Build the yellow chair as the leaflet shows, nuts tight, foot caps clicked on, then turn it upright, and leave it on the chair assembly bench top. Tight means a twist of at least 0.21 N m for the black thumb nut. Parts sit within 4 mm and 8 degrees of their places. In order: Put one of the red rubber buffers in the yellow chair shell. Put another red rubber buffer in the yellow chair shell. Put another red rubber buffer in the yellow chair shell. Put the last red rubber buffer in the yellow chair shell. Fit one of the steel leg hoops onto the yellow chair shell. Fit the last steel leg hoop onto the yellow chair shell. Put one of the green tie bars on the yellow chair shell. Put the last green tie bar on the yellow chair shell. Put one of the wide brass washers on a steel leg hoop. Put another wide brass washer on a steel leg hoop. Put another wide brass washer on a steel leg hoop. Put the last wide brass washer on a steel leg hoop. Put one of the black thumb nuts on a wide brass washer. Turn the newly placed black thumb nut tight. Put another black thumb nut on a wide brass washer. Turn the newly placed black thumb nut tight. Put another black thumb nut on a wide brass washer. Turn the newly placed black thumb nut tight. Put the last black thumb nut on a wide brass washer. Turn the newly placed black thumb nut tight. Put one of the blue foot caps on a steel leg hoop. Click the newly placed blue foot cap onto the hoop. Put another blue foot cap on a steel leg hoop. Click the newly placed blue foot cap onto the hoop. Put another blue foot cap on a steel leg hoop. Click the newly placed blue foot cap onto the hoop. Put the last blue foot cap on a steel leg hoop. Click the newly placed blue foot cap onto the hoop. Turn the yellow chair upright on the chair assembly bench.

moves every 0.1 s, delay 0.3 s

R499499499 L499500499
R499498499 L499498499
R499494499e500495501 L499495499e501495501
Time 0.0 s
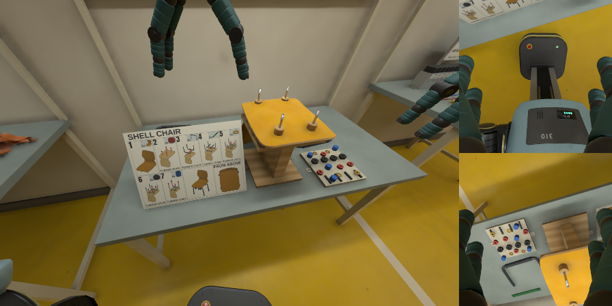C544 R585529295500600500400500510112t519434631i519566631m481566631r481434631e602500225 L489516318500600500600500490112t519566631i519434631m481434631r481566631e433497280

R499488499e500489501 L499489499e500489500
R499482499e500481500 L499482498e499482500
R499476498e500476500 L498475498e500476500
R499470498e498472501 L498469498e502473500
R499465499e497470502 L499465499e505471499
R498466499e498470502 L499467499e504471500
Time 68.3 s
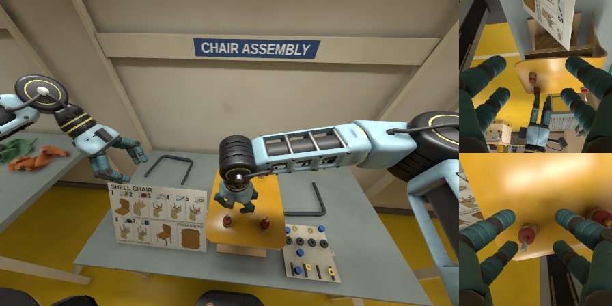C544 R507603307502599514593503464037t519473631i519527631m481527631r481473631e579539292 L431580320544589488525500597055t519536631i519465631m481465631r481536631e375545258

R574517522495523506500
R574517522496523505500
R575517523496523504500e535509463
R575518523496524504500
R574523521496524504500
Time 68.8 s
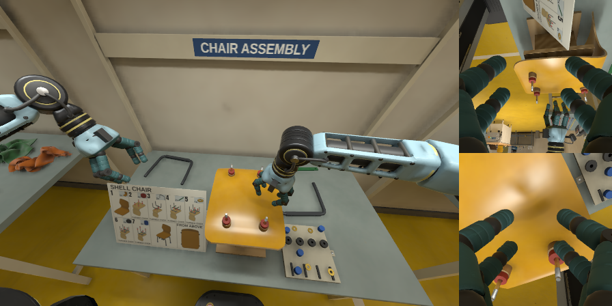C544 R535609316493600507577510437040t519472631i519528631m481527631r481472631e604545278 L430580320544589488525500597055t519536631i519465631m481465631r481536631e374545257

R570530516496525503500
R563542509496524501500
R554552501497524500500
R545561494497523498500
R540566490497523497500
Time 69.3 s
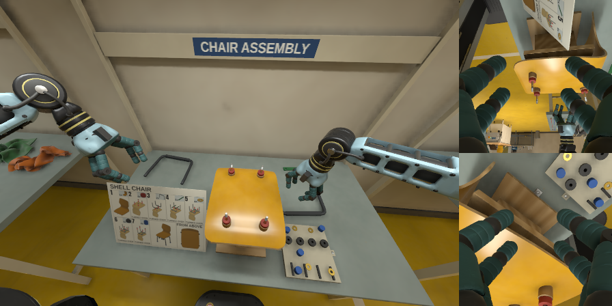C544 R563617325489599504552509415040t519472631i519528631m481528631r481472631e616549264 L430579320544589488525500597055t519536631i519465631m481465631r481536631e374545257

R537569488498522496500e500516498
R536569488498521495500e497518502
R534568488498521494500e495517505
R532565488498520494500
R527556489498517494500
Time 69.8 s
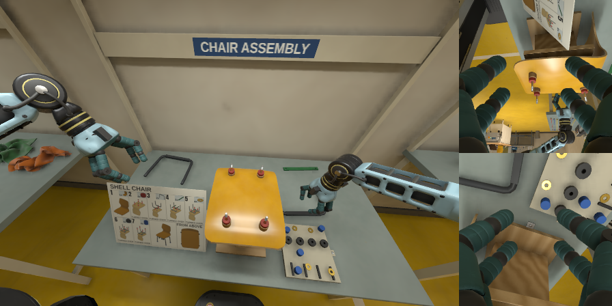C544 R581642323492600502523504403040t519472631i519528631m481528631r481472631e619557259 L430580320544589488525500597055t519536631i519465631m481465631r481536631e374545258

R521544491499513495500
R513527494
hold
hold
hold
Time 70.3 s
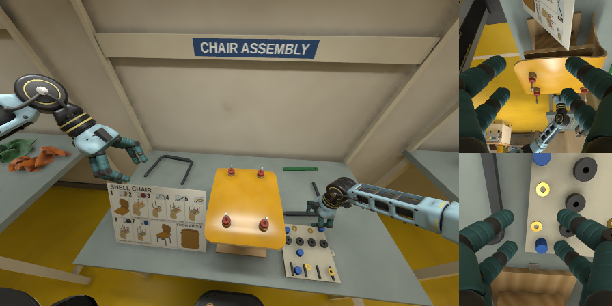C544 R593665318499600499500499400040t519472631i519528631m481528631r481472631e616564261 L430580320544589488525500597055t519536631i519465631m481465631r481536631e374545257

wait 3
R499500500
hold
R499500500
hold
hold
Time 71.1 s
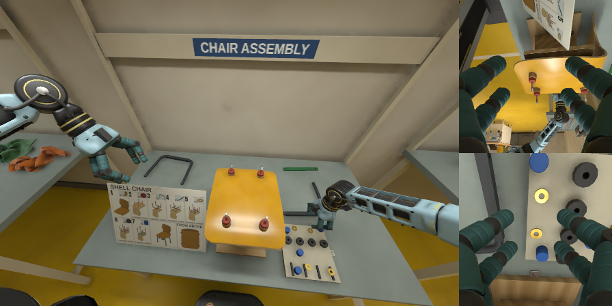C544 R594667318500600500498500400040t519472631i519528631m481528631r481472631e616565261 L430580320544589488525500597055t519536631i519465631m481465631r481536631e374545258

B504498500
B514494501
B527488503
B536483504
B539482504
B534485503
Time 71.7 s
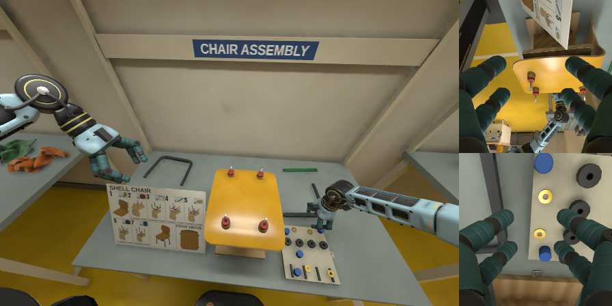C543 R594667319500600500498500400040t519472631i519528631m481528631r481472631e616566263 L431580320544589489525500597055t519536631i519465631m481465631r481536631e375545259

B522490502
hold
hold
hold
R499499500
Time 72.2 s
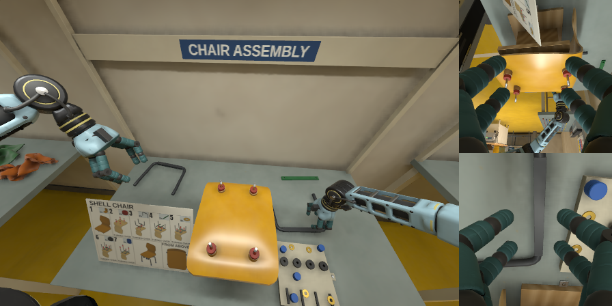C544 R592668317500600499498499400040t519472631i519528631m481528631r481472631e614565259 L430580319543589488525501597055t519536631i519465631m481465631r481536631e373545254

hold
hold
hold
hold
hold
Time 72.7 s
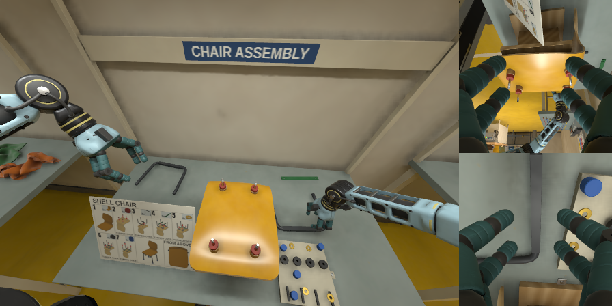C543 R594667319500600500498500400040t519472631i519528631m481528631r481472631e616566262 L430580320544589488525500597055t519536631i519465631m481465631r481536631e375545258

hold
hold
hold
hold
R500510498t500501500i500499500m500498500r500502500
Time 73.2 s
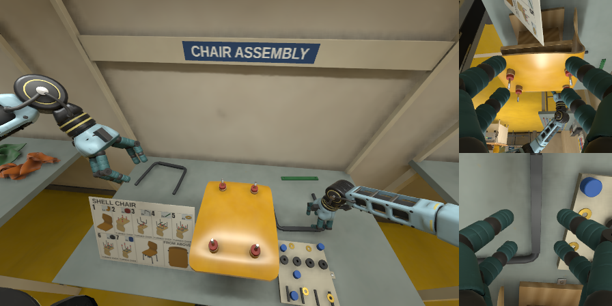C543 R593667319500600500498500400040t519472631i519528631m481528631r481472631e616565262 L430580320544589489525500597055t519536631i519465631m481465631r481536631e374545258

R501522498t500501500m500499500r500501500
R501540498t500504499i500493498m500493498r500507498
R502552499500501500500t500502500i500497500m500498500r500502500
R502553499t500504500i500494499m500494499r500506499
R501547499t500500501i500501501m500501501r500499501
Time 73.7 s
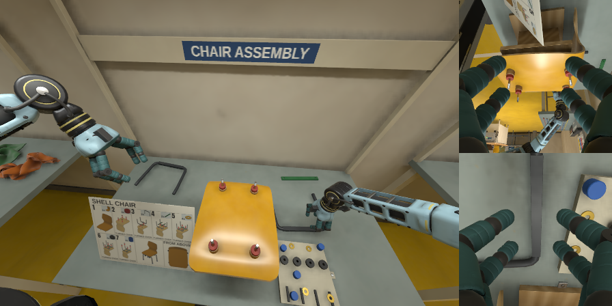C544 R593671319500600500498500400038t519473631i519527631m481527631r481473631e615567263 L430580320544589488525500597055t519536631i519465631m481465631r481536631e374545258

R501537498
R500529498t500499500
R500518498m500502500
R500509499r500499500
hold
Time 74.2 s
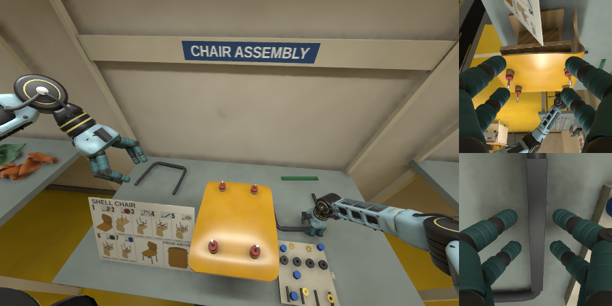C544 R594690318500600499497499400033t519475631i519524631m481524631r481476631e607578267 L430580320544589488525500597055t519536631i519465631m481465631r481536631e374545257

Rt500505500i500495500m500495500r500506500
Rr500506500
Rt500505500i500495500m500495500r500506500
Rt500505500i500495500m500495500r500506500
Rt500505500i500495500m500495500r500506500
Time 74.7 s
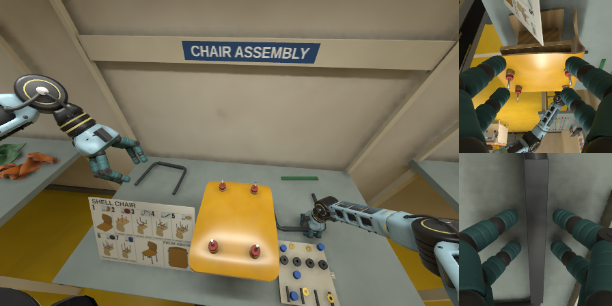C544 R594693318500600500497500400031t519476631i519524631m481524631r481476631e605581268 L430580320544589488525500597055t519536631i519465631m481465631r481536631e374545257

Rt500505500i500495500m500495500r500506500
Rt500505500i500495500m500495500r500506500
Rt500503500i500500499m500499500r500501500
Rt500510496i500483493m500483493r500517492
Rt500520490i500468482m500468482r500532481
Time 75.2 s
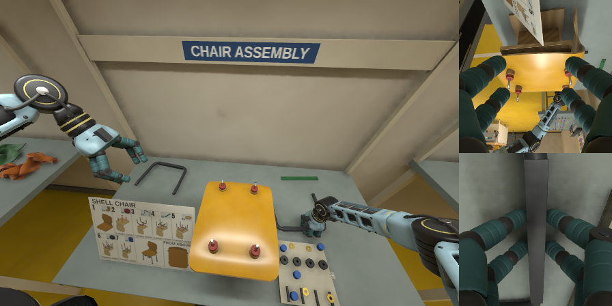C544 R594693318500600500497500400016t519485631i519517631m481517631r481485632e605581268 L430580320544589488525500597055t519536631i519465631m481465631r481536631e374545258

Rt500527484i500459472m500459471r500541470
Rt500526484
Rt500525485r500539471
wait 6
R501495499
R501491499
R501485499
R499480499
R499474499
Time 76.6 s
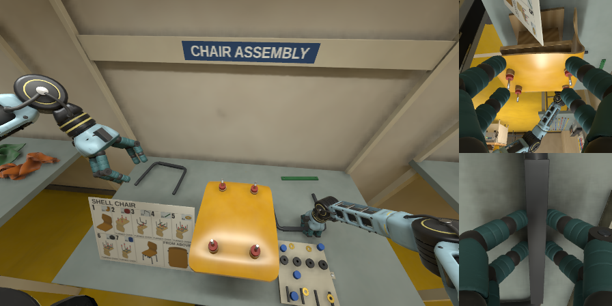C544 R594693318500600500497500400011t519488630i519515631m481515631r481488631e605581268 L430580320544589488525500597055t519536631i519465631m481465631r481536631e374545257

R500470499
R500469499
R500468499
R500469499
R500469499e511482493
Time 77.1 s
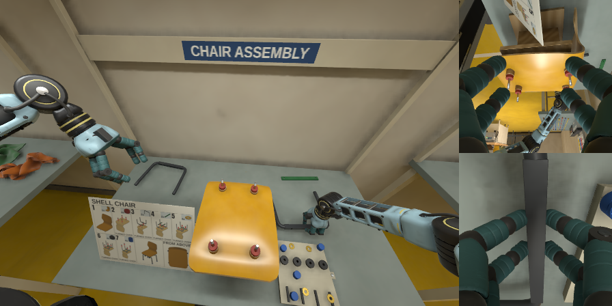C544 R594684318501600500497500400011t519487630i519514630m481515631r481487631e609576266 L430580319544589488525500597055t519536631i519465631m481465631r481536631e374545257

R500470499e510483493
R499472499e508485495
R500480499
hold
hold
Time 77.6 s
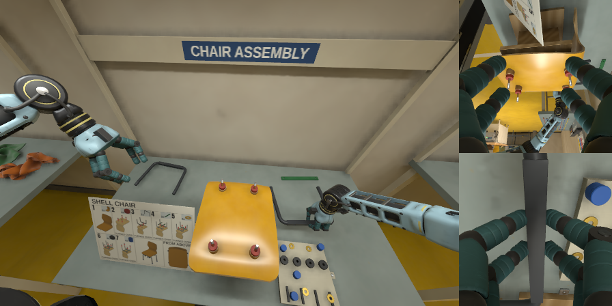C544 R594673318501600500497500400011t519487630i519514630m481515631r481487631e614569263 L430580320544589488525500597055t519536631i519465631m481465631r481536631e374545257

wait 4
R499499499
hold
hold
hold
R499488496501501501500
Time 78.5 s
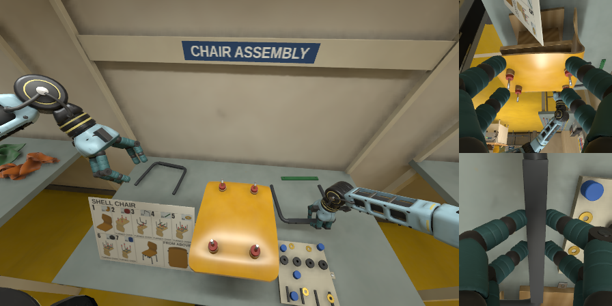C544 R594669318500600499497499400011t519487630i519514630m481515631r481487631e615566262 L430580320544589488525500597055t519536631i519465631m481465631r481536631e374545257

R498476493501501502500
R497458489501502502500i500461474m500461473
R496445486500503503500
R495434483
R495428482499502503500
R494425481
